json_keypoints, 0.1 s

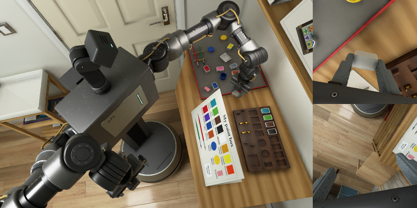R 354 -154 491, 0 0 -100, 0 100 0, 110. L 373 522 80, -2 -15 -99, 100 -7 -1, 41. Base. Camera 533 -78 1178, -39 21 -90, 73 67 -16
{"right": {"points": [353.6, -154.0, 610.6, 353.8, -218.8, 490.5, 353.8, -88.8, 490.7]}, "left": {"points": [375.4, 539.5, 199.0, 403.4, 519.5, 80.1, 342.6, 523.9, 80.7]}, "base": [0.0, 0.0, 0.000]}

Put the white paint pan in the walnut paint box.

{"right": {"points": [353.7, -154.3, 610.4, 353.9, -219.1, 490.3, 353.9, -89.1, 490.5]}, "left": {"points": [429.6, 529.5, 199.3, 458.7, 514.2, 80.7, 403.8, 508.7, 80.7]}, "base": [0.3, 0.0, 0.000]}
